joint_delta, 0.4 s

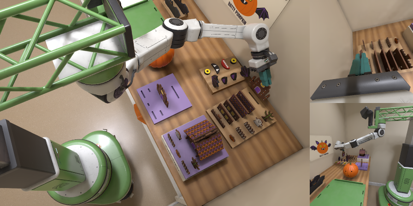R joints -32 67 85 52 -117 -64 -96, 960 -142 199, 6 -74 -67, -100 -4 -5, 5. Torso joints 570. Base. Camera 331 -334 1076, 16 33 -93, 90 -43 0

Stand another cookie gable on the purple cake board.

R415580548690599480557495
